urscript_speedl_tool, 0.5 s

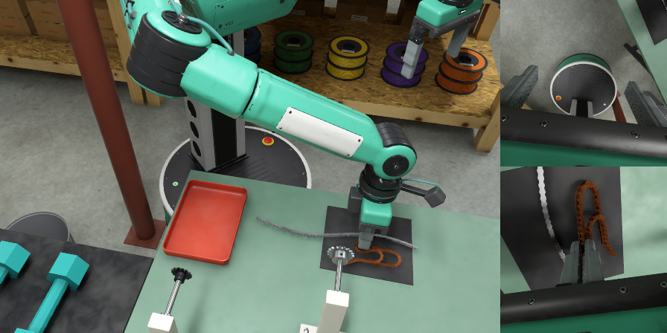R 213 719 468, -3 98 -17, -21 -17 -96, 5. L 331 478 700, 0 100 0, -84 0 -54, 110. Camera 1548, 0 74 67, 100 0 0

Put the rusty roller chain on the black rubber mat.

speedl(in_tool([0.000, 0.000, 0.000, 0.00, 0.00, 0.00]), a=5) # right
rq_move(214) # right
speedl(in_tool([0.000, 0.000, 0.000, 0.00, 0.00, 0.00]), a=5) # left
rq_move(0) # left
